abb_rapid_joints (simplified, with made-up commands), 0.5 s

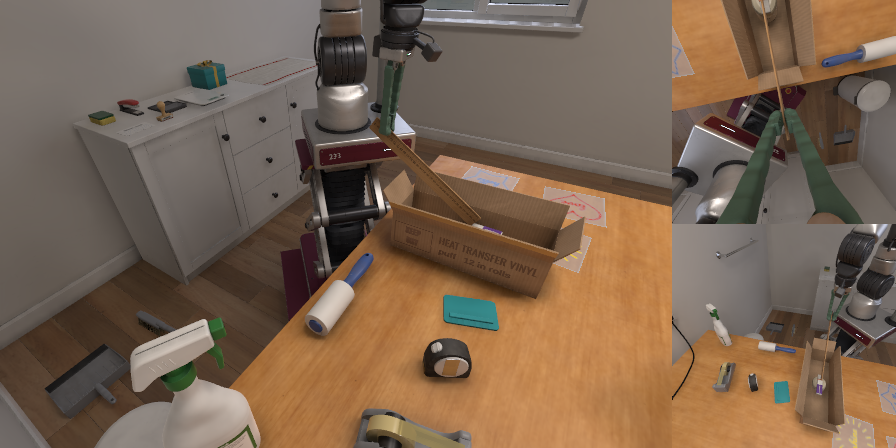R joints 4 2 13 133 -5 48 -33, 342 32 272, -5 -6 -100, 71 -70 1, 2. Torso joints 188. Camera 1033 -213 562, -78 14 -60, 20 98 -4
MoveAbsJ [3.9,1.7,12.7,132.7,-4.7,48.4,-33.2], v10, fine, tool0;
g_MoveTo 1.7;
Set_torso [187.6];

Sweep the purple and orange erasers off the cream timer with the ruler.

MoveAbsJ [-0.2,8.1,14.7,126.1,-6.3,48.9,-26.2], v150, fine, tool0;
g_MoveTo 0.0;
